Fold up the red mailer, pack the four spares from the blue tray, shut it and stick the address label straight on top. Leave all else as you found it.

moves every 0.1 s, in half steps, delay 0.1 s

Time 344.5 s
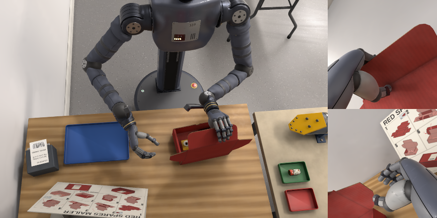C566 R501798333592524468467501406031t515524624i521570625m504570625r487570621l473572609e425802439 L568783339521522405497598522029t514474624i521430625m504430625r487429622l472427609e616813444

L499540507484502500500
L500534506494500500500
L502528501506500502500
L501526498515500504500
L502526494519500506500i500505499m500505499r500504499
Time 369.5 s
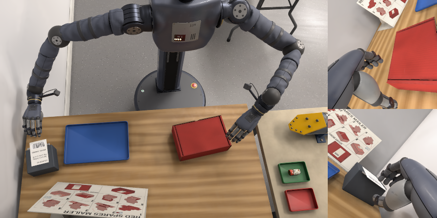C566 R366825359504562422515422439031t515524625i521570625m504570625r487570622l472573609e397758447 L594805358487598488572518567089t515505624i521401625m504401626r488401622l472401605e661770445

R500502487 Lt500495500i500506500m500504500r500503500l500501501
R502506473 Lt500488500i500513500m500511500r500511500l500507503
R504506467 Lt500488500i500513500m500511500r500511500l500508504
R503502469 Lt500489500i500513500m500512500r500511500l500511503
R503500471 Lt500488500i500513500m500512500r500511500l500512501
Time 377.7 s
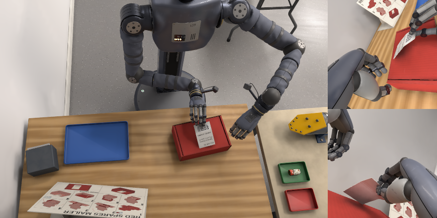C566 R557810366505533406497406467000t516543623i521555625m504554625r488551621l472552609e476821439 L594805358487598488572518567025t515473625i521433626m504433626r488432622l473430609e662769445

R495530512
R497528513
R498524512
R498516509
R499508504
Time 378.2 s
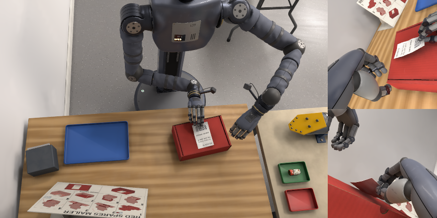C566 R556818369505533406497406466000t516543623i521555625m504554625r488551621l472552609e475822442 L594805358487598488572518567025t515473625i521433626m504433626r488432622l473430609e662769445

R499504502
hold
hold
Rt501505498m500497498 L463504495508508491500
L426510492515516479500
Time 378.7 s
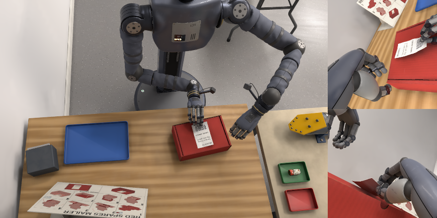C566 R556819370505533406497406466000t516543623i521555625m504554625r488551621l472552609e475822442 L594805358487598488572518567025t515473625i521433626m504433626r488432622l473430609e662769445

L408512488518520473500
L408514488516520475500
L411514490516520475500
L419514494517520477500
L436524498513516482500
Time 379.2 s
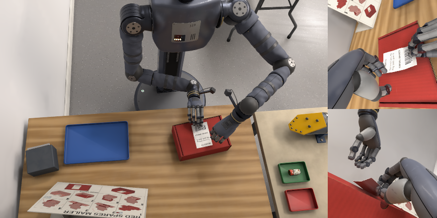C566 R556819370505534406497406466000t516543623i521555625m504554624r488551621l472552609e475822442 L572809356508600504584491554025t515473625i521433626m504433626r488432622l473430609e645772420

L455536504508510488500
L478540507
L494538508
R501500498 L500530506
R501502496 L500520503500500500500
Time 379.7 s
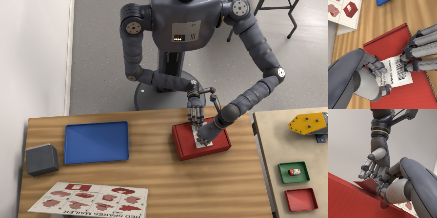C566 R556819370505533406497406466000t516543623i521555625m504554624r488551621l472552609e475822442 L562818357518598510586479546025t515473625i521433626m504433626r488432622l473430609e635775412

L500518500
R498502499m500498500 L500520500i500498500
Rt500508497i500498499m500499500 L503518500
Lm500497501
Ri500499500 Li500495502m500496501
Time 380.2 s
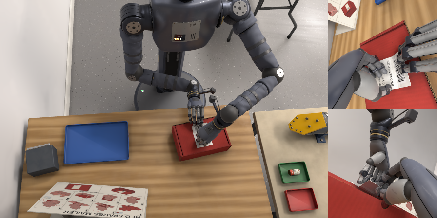C566 R556819370505533406497406466000t516540624i521552624m504554624r488554622l472552609e475822442 L562821357517598509587480546023t515473625i521436624m504435624r488432622l473430609e634776413

Rr500497498 Li499494502
Rt499507498i500499500r500497499 Li499493502m499495502
R500498497t500502500m500499500r500499500 Lm499495502
R500496497t500499500i500501500m500501500r500501501l500501500 Li500492502
R498496496t500498500i500502500m500502500r500503500l500503500 Li500491502m500495502
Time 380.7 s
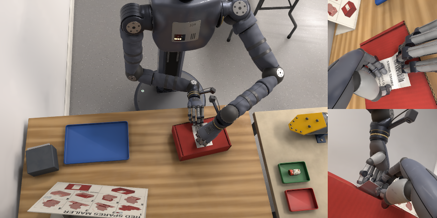C566 R556819370505533406497406466000t516540624i521552624m504554625r487554622l472552609e475822442 L562821357517598509587481546023t515473625i521436624m504434624r488432622l473430609e634776413

R498496496504500501500t500497500i500504500m500504500r500504500l500504500e495500496 Lm500495502
R500496497517498504500t499496499i500505500m500505500r500505500l500505500e495500503 Li500490502m500494502
R500496497529498506500t498494499i500506500m500506500r500507500l499510500
R500496497535496506500t497494499i500505501l500506500 Li500490502
R501496496535496506500t497495500i500504501m500503501l500507500 Li500489503
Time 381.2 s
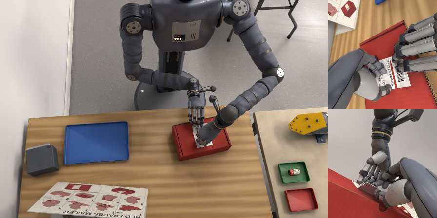C566 R556818369505544410500410456010t517533624i521558624m504559624r487560622l472559609e474822443 L562821357517598509587480546024t515473625i521435625m504433625r488432622l473430609e635776413

R500496497532496506500t497498500i500503501 Lm500494503
R499498502529498506500e508502506 Li501488502
R498498506520498504500
R497496510512498502500t497501499
R496496515507500501500t496501499 Li500487502
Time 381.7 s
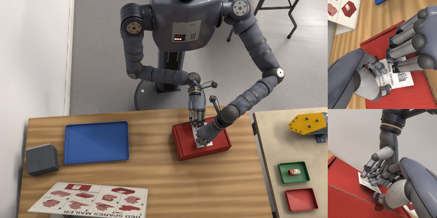C566 R556819370504567426505425434018t516529625i521562625m504562625r487563622l472565609e476822446 L562820357517598509587481546025t515473625i521435625m504433625r488432622l473430609e635776413

R497496519507500501500t496501500
R499498517t500501500
R496496517t502501501
R493496520498500499500
R493494523496500499500
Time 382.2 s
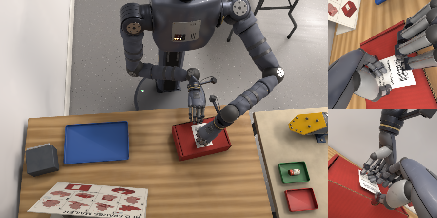C566 R555818375504570429506429430017t514530624i521562625m504562625r487563622l472566609e476823449 L562820357517598509587481546026t515473625i521433626m504432625r488432622l473430609e635776413

R496496515 Li500488501
hold
Lm499496502
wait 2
Li501489502
R501502496
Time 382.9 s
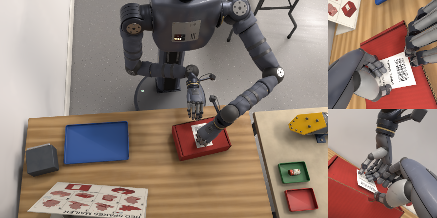C566 R554817378504568427506427432017t515531625i521562625m504562625r487563622l472566609e474823451 L562820357517598509587481546026t515473625i521432625m504432625r488432622l473430609e635776413

R501504493
hold
Li501490502
hold
Lm500496501
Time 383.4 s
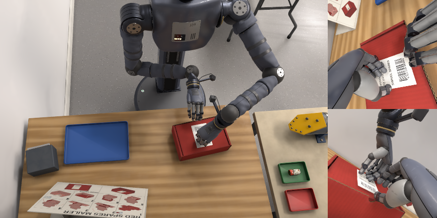C566 R554817378504568427506427432017t515531625i521562625m504562625r487563622l472566609e474823451 L562820357517598509587481546026t515473625i521432626m504432626r488432622l473430609e635776413

R494506508498496499500 L503510500i501490501
R482518527497484497500 L504498498
R473530538497476495500 L503490490501498498500
R476536535497478495500 L504490477i500495501m501500500
R483542523495486496500 L505494470i499505500m500503499
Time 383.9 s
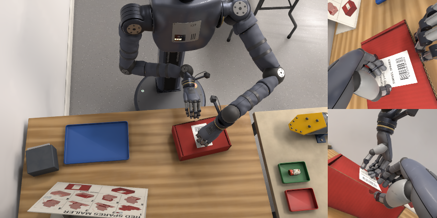C566 R551820383513567427511426434017t515531625i521562625m504562625r487563622l472566609e464822452 L563819356518598510586480546032t515473625i522424627m504429627r488432622l473430609e635776412

R496550505498492499500 L509500471i499509499m500504499
R502546491 L508508478
R503530484 L503516487i500505499
R503516487 L500516500
R502506494 L498510514
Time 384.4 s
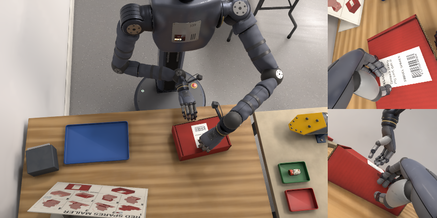C566 R549831384519566427515425436017t515531625i521562625m504562625r487563622l472566609e457820452 L564820349517598510586480547026t515473625i521432626m504433626r488432622l473430609e632775410

L496510526501500498500e512500508
L495510530m500499500
R500500500 L497510531
L494508532i500497501
L494508532i500496501m500498501
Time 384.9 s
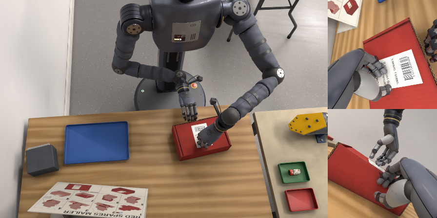C566 R550832383519566427515425436017t515531625i521562625m504562625r487563622l472566609e457821452 L563821355517598509586480547024t515473625i521435625m504434625r488432622l473430609e634775412

L495508530
L495508530i501496501
L494508532i501496501
L494508532i501496501
L494508532i501495501
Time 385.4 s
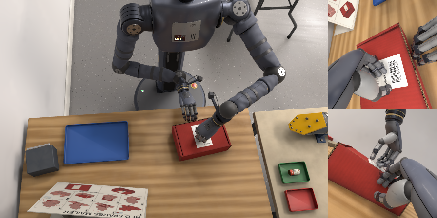C566 R550832383519566427515425436017t515531625i521562625m504562625r487563622l472566609e457821452 L561821362517598509586480547025t515473625i521434625m504433625r488432622l473430609e637776415

L494510532
L496510533
L497510529
hold
hold
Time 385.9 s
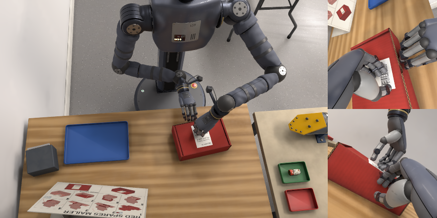C566 R550832383519566427515425436017t515531625i521562625m504562625r487563622l472566609e457821452 L559821369517598509586481547026t515473625i521433625m504432625r488432622l473430609e639778417

Lm501499500
hold
Li500496500
hold
R500500503
Lm499500501
hold
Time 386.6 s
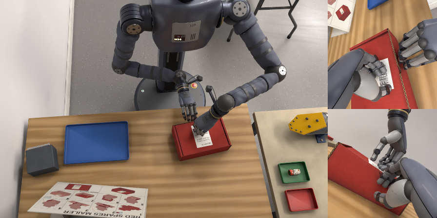C566 R550832383519566427515425436017t515531625i521562625m504562625r487563622l472566609e457821452 L559821369517598509586480547026t515473625i521432625m505432625r488432622l473430609e639778417

hold
R493486518t500493500i500507500m500507500r500507500l500507500 L502490504t500508500i501488501m500490501r500492500l500492500
R481468531498500499500t500488500i500513500m500513500r500513500l501511500e475494511 L505472504t500517500i501477500m500480500r500489500l500483500
R458452519496494499500r500510500l500511500 L517452504t500517500i500481500m500481499r500483500l500483500
R436442495491490498500r500507500 L535442509i499492499m500490499
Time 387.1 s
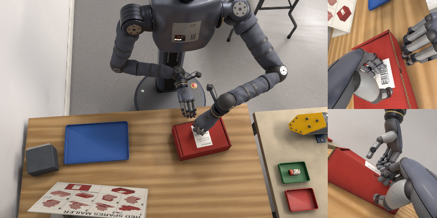C566 R547827387520565427515424437033t515523625i521571625m504571625r487572622l472573609e455820453 L560817370518598510586480547050t515484625i522416626m504420626r488423622l472418610e639776416

R423444482491488498500 L553446508496496505500i499501500
R417452477494488498500l500501500 L569458509492492509500m500501500
R416458473494490498500 L584472509490486515500i500502500
R412464470494490498500 L593484508486482520500i500501500
R411466472494490498500 L599488508485480521500
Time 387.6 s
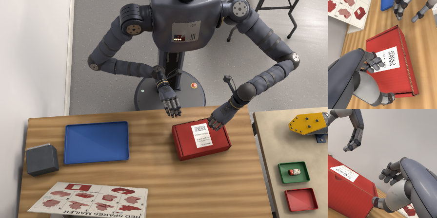C566 R525814382530560426520420443041t515519625i521575625m504575625r487576622l472578609e429807448 L578805372509600504583490554062t515492625i521414625m504414625r488414622l473412609e652770428

R417468474494490498500 L600490506483480520500e565460615
R449482483 L600490506482480521500
R482494493 L600490506483480523500
L600492506483480523500
L593492505485480521500
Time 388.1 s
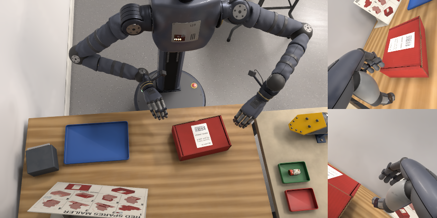C566 R511808377535557426522418447042t515519625i521575625m504575625r487576622l472578609e412789446 L604802373489599488571517569062t515492625i521414625m504414625r488414622l473412609e668759459

L557494501490488512500
L518498500
hold
hold
L500500500
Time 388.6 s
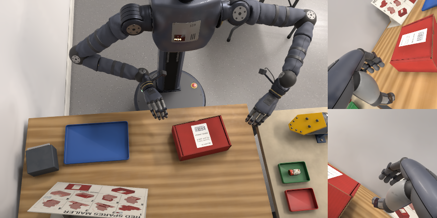C566 R511808377534557426522418447042t515519625i521575625m504575625r487576622l472578609e412790446 L614801373483596480564526572062t515492625i521414625m504414625r488414622l473412609e671751471

hold
hold
hold
hold
hold
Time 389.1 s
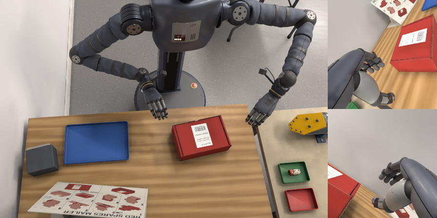C566 R512808377534557426522418447042t515519625i521575625m504575625r487576622l472578609e412790446 L614801373483597480564526572062t515492625i521414625m504414625r488414622l473412609e671751470

hold
hold
hold
hold
hold
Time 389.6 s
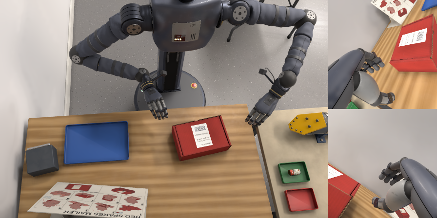C566 R512808377534557426522418447042t515519625i521575625m504575625r487576622l472578609e412790446 L614801373483597480564526572062t515492625i521414625m504414625r488414622l473412609e671751470

done
